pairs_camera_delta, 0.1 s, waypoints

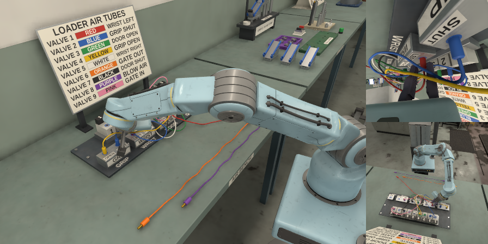R -184 28 939, -5 28 96, -99 10 -8, 18. Base. Camera 1472, -3 -82 -57

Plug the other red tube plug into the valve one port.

position x=+7 y=-69 z=-60 rotation rx=-0.3 ry=+0.1 rz=-0.2 | base forward=+0 left=+1 turn_left=+0.1
